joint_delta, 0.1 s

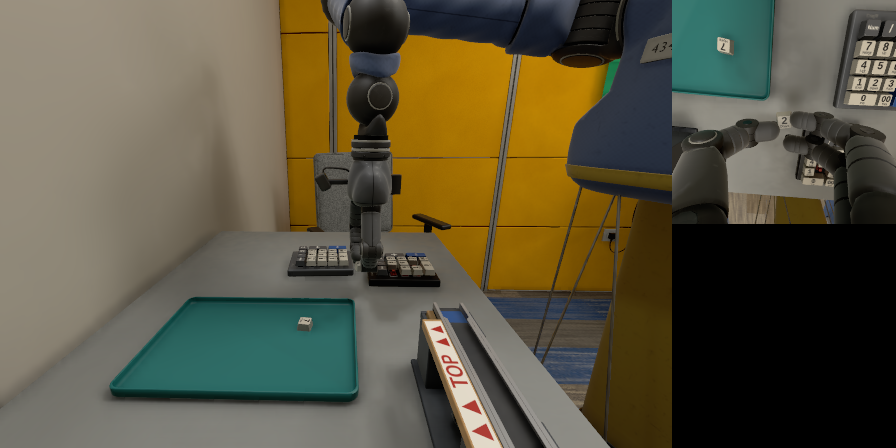R joints 104 32 -118 116 -67 0 -79, 667 -130 65, 2 0 -100, -34 -94 -1, 7, tips 0 -17 159, 15 16 161, -15 10 158. Torso joints 689. Base. Camera 881 320 286, -32 -90 -29, -94 34 -1

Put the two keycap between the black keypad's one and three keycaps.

R498529499579493473590493t500505498i500493497m500500500 T501 B500500500
